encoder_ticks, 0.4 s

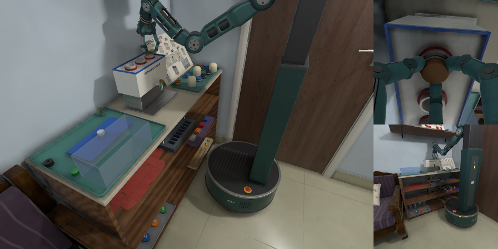R joints -21 50 87 -28 -105 -151, 601 142 1033, 0 0 -100, -91 41 0, 32, tips 0 -25 151, 20 12 152, -21 12 152. Torso joints 655. Base. Camera -75 1032 1362, 36 -71 -61, -90 -44 -2
1814,2617,3039,1730,858,334,32,0,-25,151,20,12,152,-21,12,152,655,0,0,2048

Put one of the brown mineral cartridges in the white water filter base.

1814,2617,3039,1730,858,334,38,0,-29,151,23,14,152,-24,14,152,655,0,0,2048
